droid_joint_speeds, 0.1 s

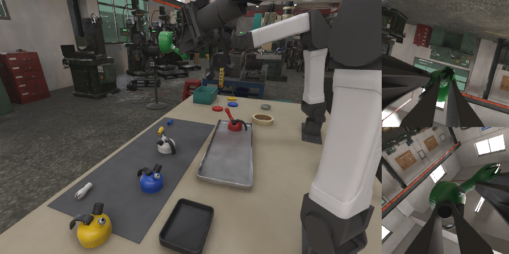R joints 24 13 95 -27 57 19, 517 14 329, 54 83 12, -83 50 25, 18. L joints 39 6 77 32 119 16, 473 56 322, 92 -13 -37, 12 99 -6, 14. Camera 178 583 363, 41 -81 -43, -89 -46 1

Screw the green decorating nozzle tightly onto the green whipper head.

[0.00, 0.00, 0.00, 0.00, -0.04, 0.00, 0.90, 0.13, 0.09, -0.11, 0.11, 0.35, -0.07, 0.94]
